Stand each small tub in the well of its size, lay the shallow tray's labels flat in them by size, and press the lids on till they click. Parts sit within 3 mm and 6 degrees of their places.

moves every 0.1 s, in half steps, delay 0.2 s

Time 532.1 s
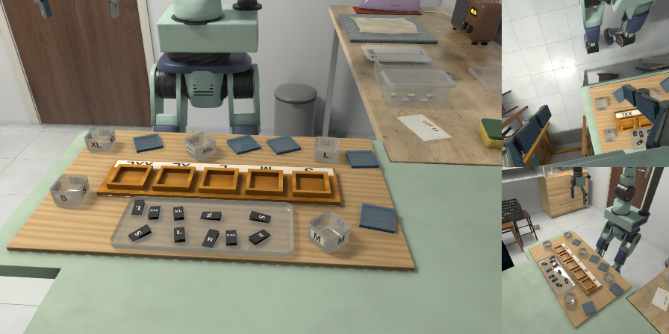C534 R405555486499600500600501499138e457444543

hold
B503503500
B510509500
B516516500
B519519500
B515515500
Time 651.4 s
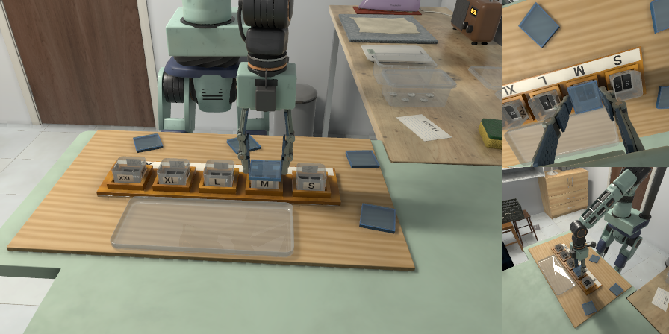C534 R506603410500600500600500493058e517482481

hold
hold
hold
R500496500
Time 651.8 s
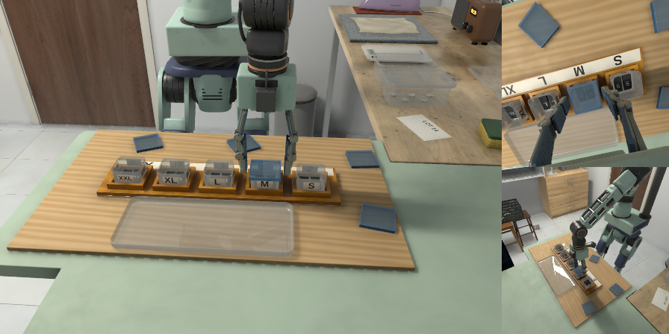C534 R506603410500600500600500493070e517482481

R500480500
R505464496
R531466485500504500500
R560478472501508502500e527524501
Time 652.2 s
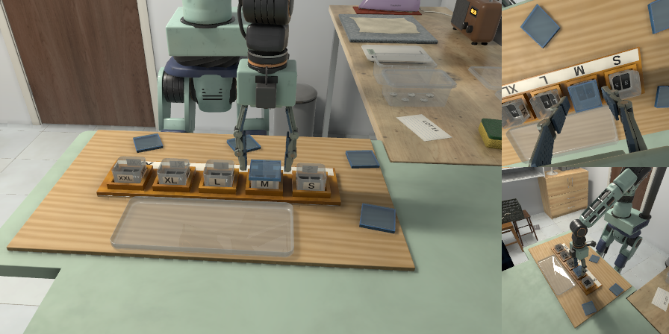C534 R506599410500600499600500493070e516480482

R582490461501510502500e536540494
R593494455500512500500e534548488
R597498454499512498500e529554482
R596502453499512498500
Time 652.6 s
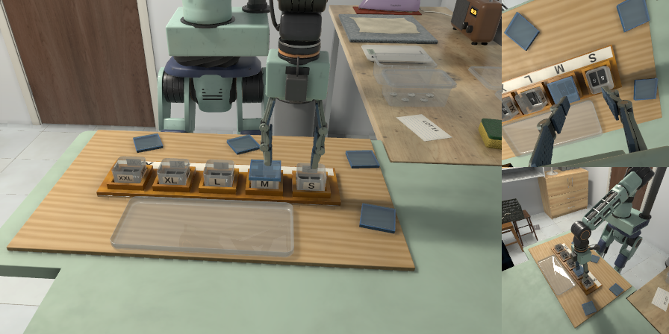C534 R522595403500600500599500486070e523487482

R594508454499510498500
R594516454499512498500
R588532456499512498500
R579548461499510498500
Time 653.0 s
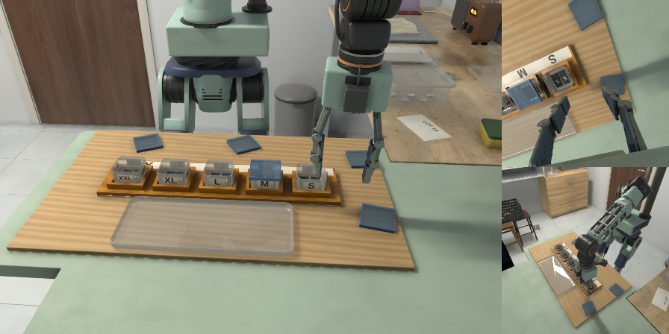C534 R543597393499600500597501477070e527502475

R551552474499508498500
R521544488497506497500
R506522495497504497500
hold
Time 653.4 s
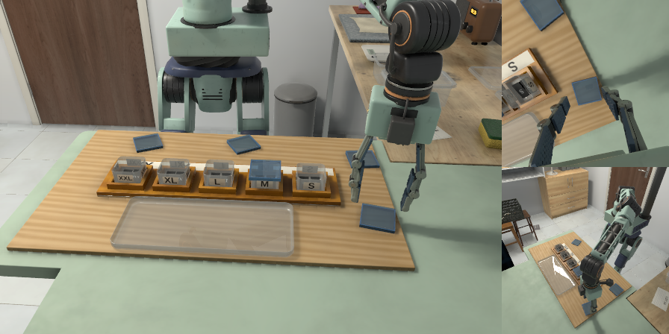C534 R555607388499600500596501471070e526518469

hold
hold
R498516501500500500503
R500530503
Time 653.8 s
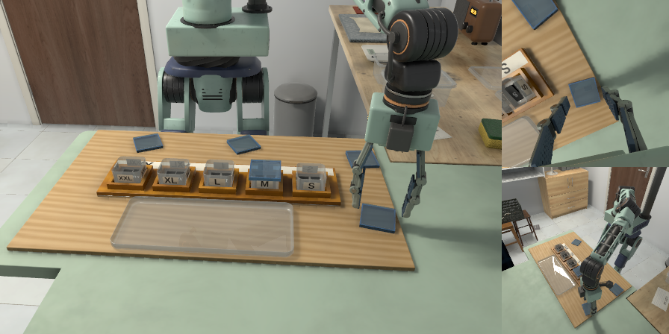C534 R555607388500600500595500470070e526519469

R500530503
R500518500
hold
hold
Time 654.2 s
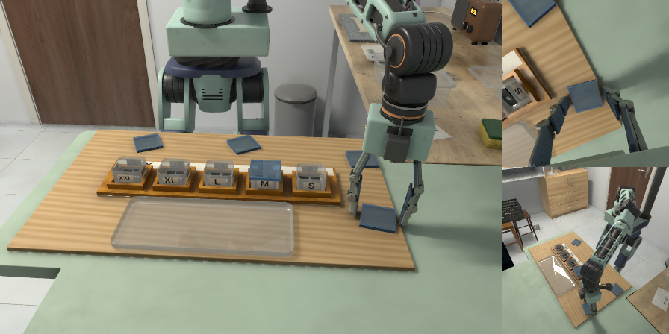C534 R555613388500600500595500470073e526521468

R500500500
hold
R500500500500500500474
hold
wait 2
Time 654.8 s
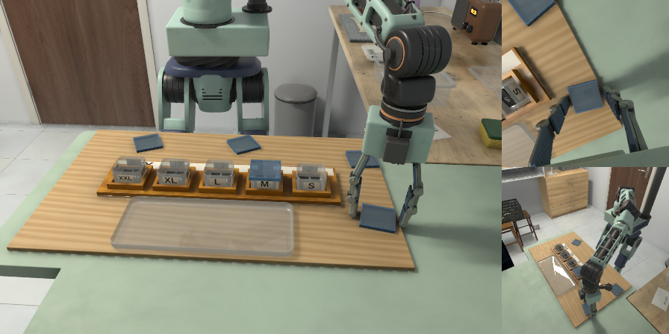C534 R555613388500600500595500470068e526521468

hold
hold
R500498500
R500488500
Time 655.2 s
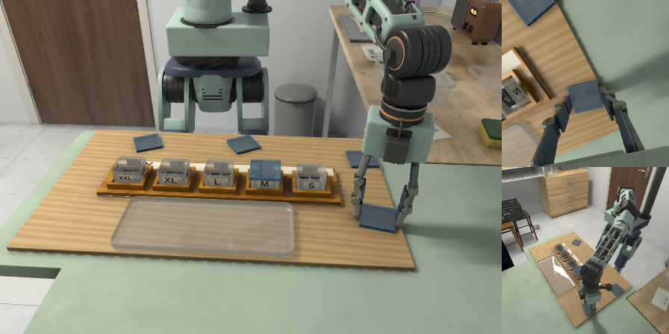C534 R555613388500600500595500470058e526521468

R500472500499498498500
R494448505499494498500
R485434513497490497500e513434528
R465432526495488497500
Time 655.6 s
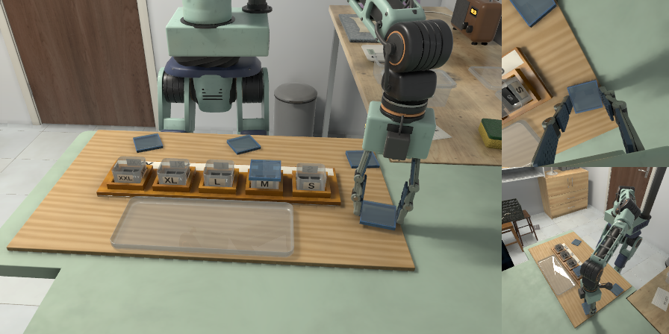C534 R555610388501600499595499470058e526519469

R446444542496488498500
R432466553496486498500
R424486559496486498500
R421502565496486498500
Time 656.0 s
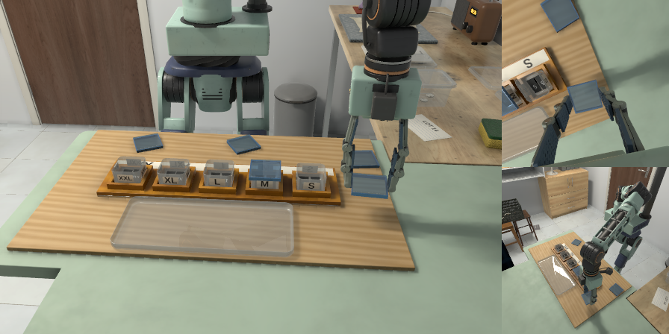C534 R548597393504600496598496478058e528500478

R426508558497486500500
R443514544497490500500
R466516525500494500500
R483512511
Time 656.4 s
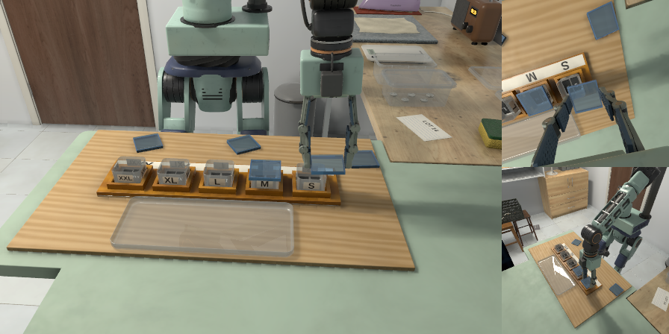C534 R531596406507599492599493490058e523482487

hold
hold
hold
R500510500500498500500
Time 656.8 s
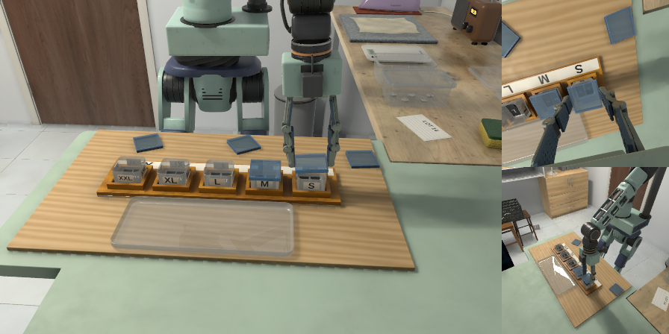C534 R527598409507599492599493492058e522479488

R500518500
R503516497e509514495
R506508495501500502500
R506506495508498506500
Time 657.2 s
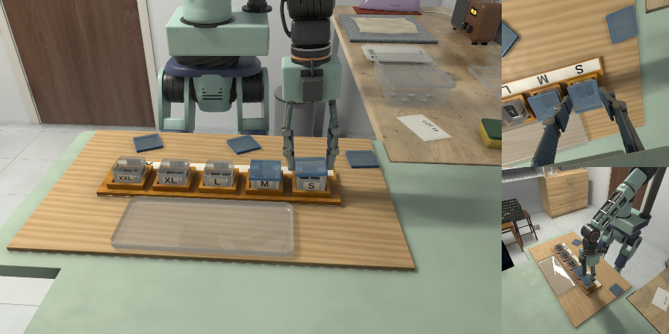C534 R527600409507599492599493493058e522481487

R502506496515500511500
R499508498510500510500
R500506500507500505500
R498502501501500502500
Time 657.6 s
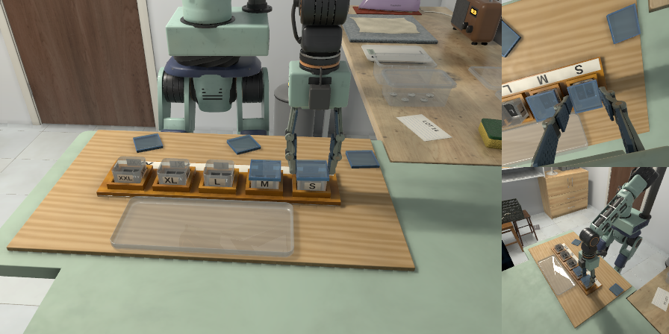C534 R527602408501600499600499493058e525486485

R500500500
hold
hold
R500510500
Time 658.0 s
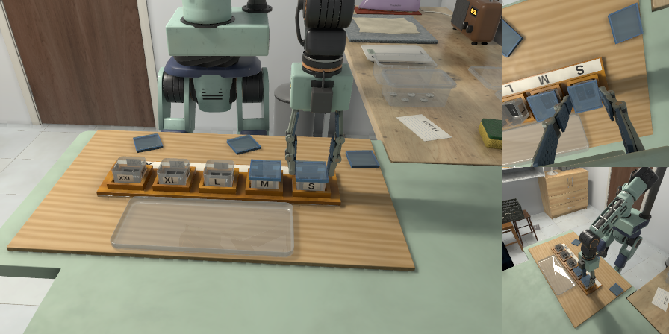C534 R527602408500600500600500493058e526487484

R500518500
R500520500
R500524500
hold
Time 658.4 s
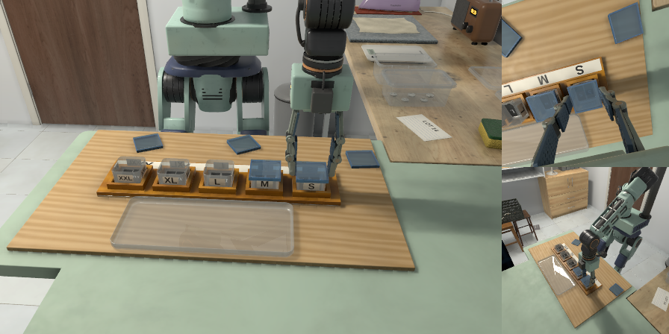C534 R527603408500600500600500493058e526488484

R501520502
R501510502
R501502502
R501500502
hold
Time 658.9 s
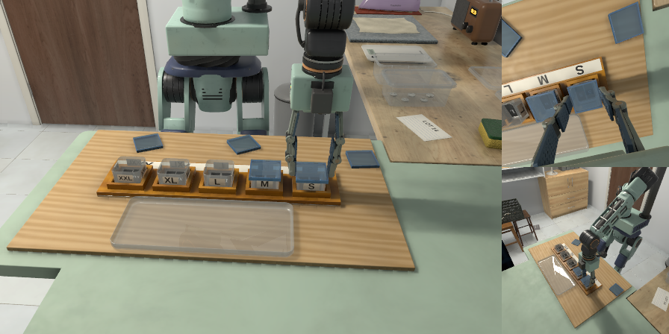C534 R527603408500600500600500493058e526488484

hold
hold
R500500500502500499512
hold
R500500500500500500500
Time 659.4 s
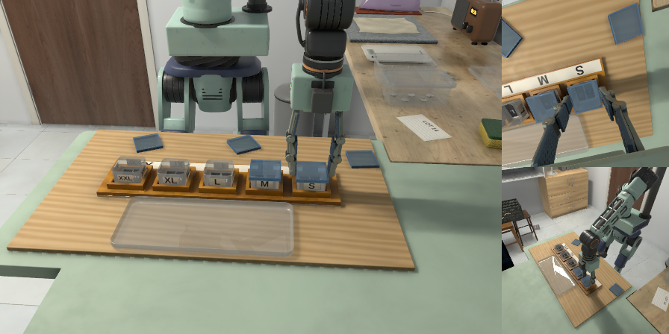C534 R528603409500600500600500493058e526487484

hold
hold
hold
R500490500
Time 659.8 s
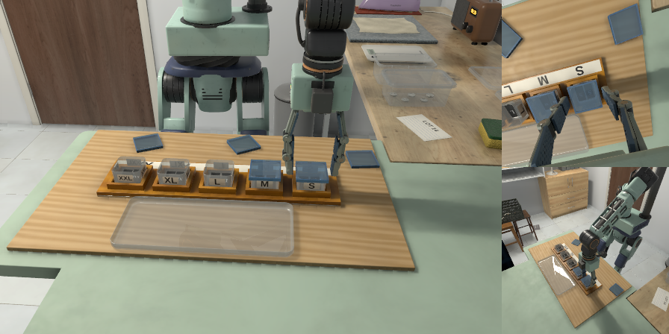C534 R528603409500600500600500493070e525487484

R500472500
R515468511
R538480531500498500500
R561494549500496500500
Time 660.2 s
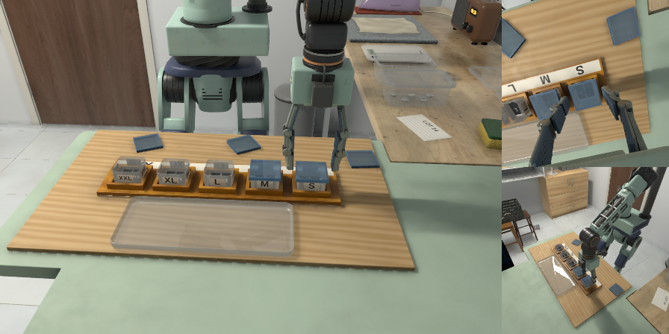C534 R529598410500600500600500493070e525485486

R572500560500494500500e533490550
R575504563500494500500
R579508565500494500500
R576518562500494500500
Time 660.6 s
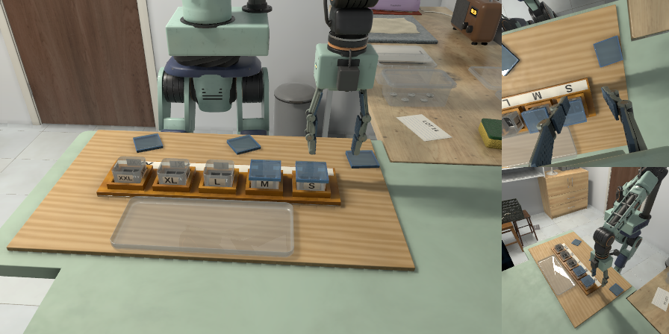C534 R543598422500600500600500497070e531482496

R572532560500494500500
R555540545500496500500
R532540526500498500500
R510530510
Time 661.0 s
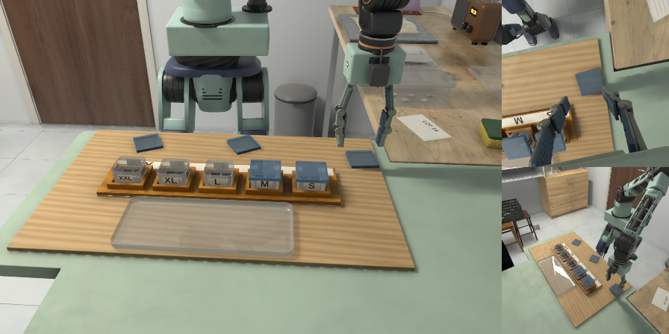C534 R558604434500600500600500501070e537484504

hold
R500502500
hold
hold
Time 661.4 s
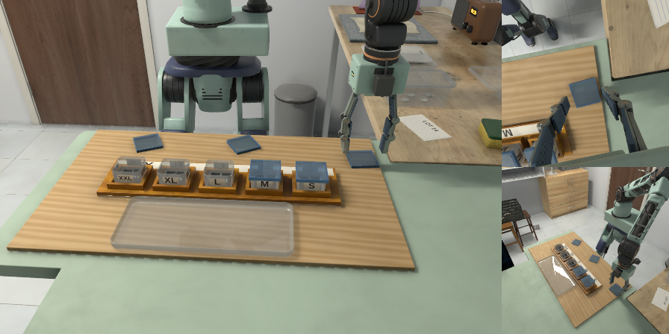C534 R559607436500600499600500502070e538485504

R500516500500498500503
R500530503
R498528501
R498518501e507512499
hold
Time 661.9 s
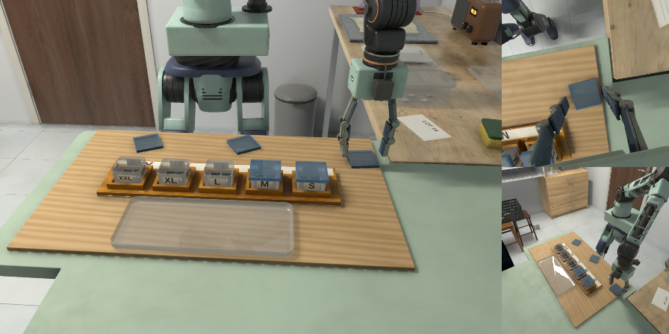C534 R559611436500600500600500502073e539488502

hold
hold
hold
R500500500500500500474
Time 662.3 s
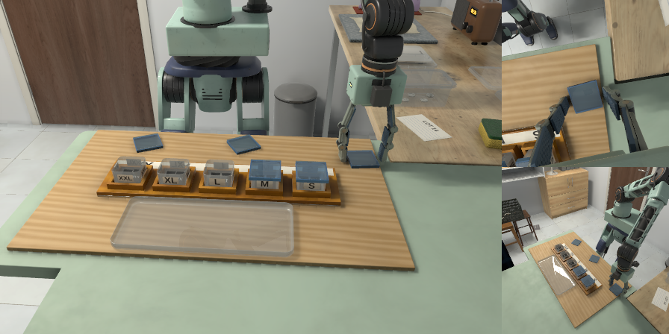C534 R559613436500600500600500502073e540489502

hold
hold
hold
hold
hold
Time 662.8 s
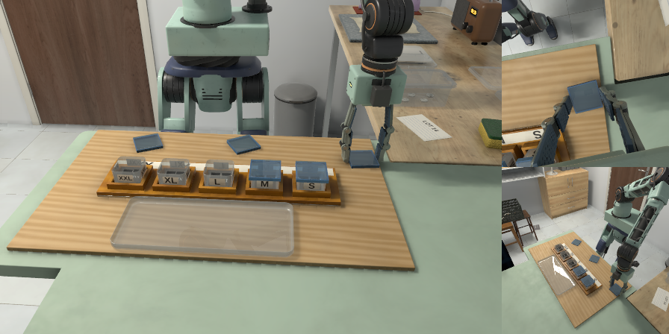C534 R559613436500600500600500502058e540489502

R502498499
R502486499
R497472500
R485450497498502501500
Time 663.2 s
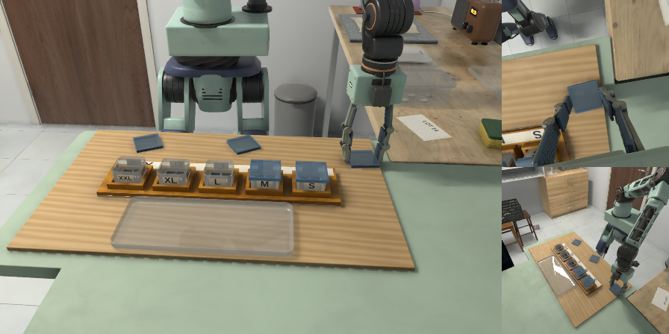C534 R559613436500600500600500502058e539488503

R467434491
R442436483500502503500
R414448474498504504500e469464500
R403466471498504504500e470472491
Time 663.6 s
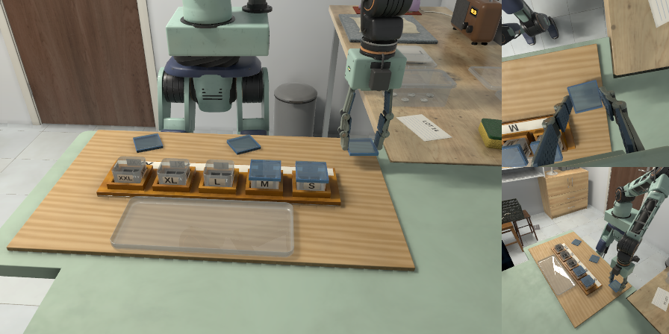C534 R556603435500600498600500502058e536482505

R398478470498504504500e469478481
R394488468498504504500e468484477
R394496468498504504500
R394498468498504504500
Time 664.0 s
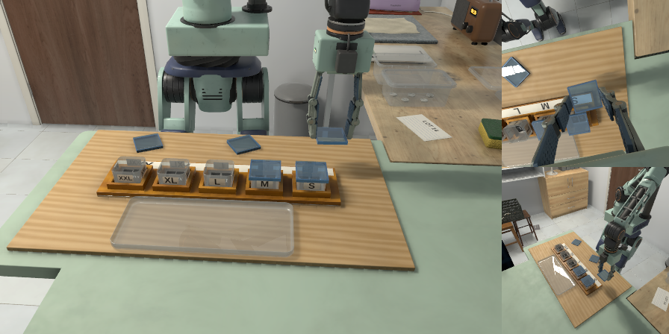C534 R536594429498600497600502499058e529475503

R394500468495504504500
R395502470495504504500
R397504468498504504500e471502464
R395508470498504504500e471508459
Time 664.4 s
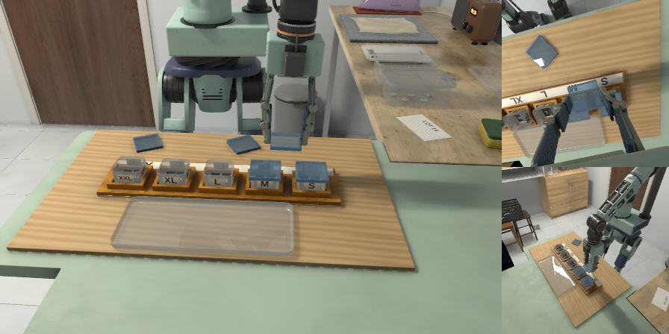C534 R510594421495600495600504495058e519472494

R402514472497504503500e470508460
R425518478497504503500
R453518487
R481510492
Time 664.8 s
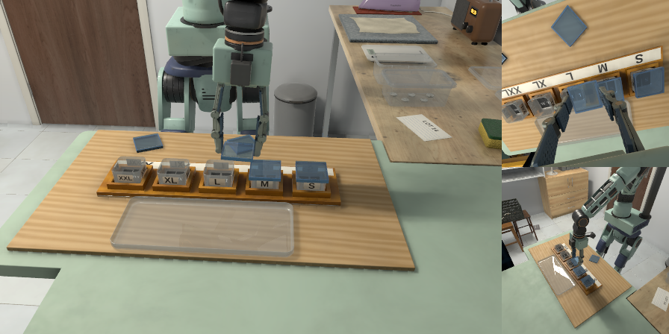C534 R488596414493600494600506492058e513474485

R495504497498500501500
R500500500
hold
hold
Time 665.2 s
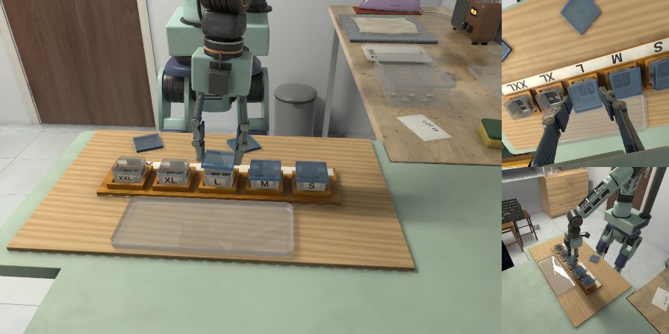C534 R484598412492599493599507492058e512475483

hold
R500510500
R500518500
R499516498
R497508497
